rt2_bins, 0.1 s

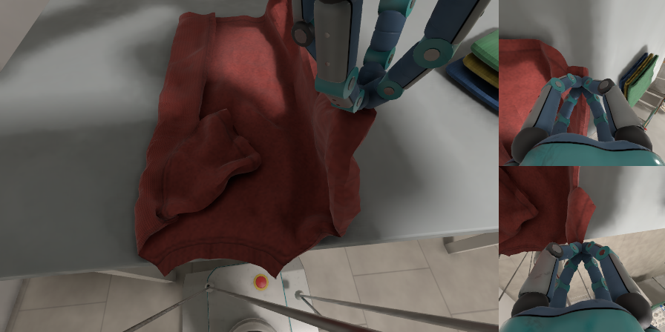R 249 -97 136, -7 -28 -96, -73 -65 24, 0, tips 0 -8 123, 6 0 124, 0 5 124, -6 0 122. L 531 -117 81, 3 -61 -79, 65 -59 48, 1, tips 0 7 124, 8 0 123, 0 -7 123, -8 0 124. Base. Head -8 60. Camera 144 -9 236, 49 -7 -87, -14 -99 0

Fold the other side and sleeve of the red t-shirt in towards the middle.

0 128 127 128 128 128 127 255 128 128 128 128 128 128 128 128 128 128 128 128 127 125 128 128 128 126 255 128 128 128 128 128 128 128 128 128 128 128 128 128 127 130 128 128
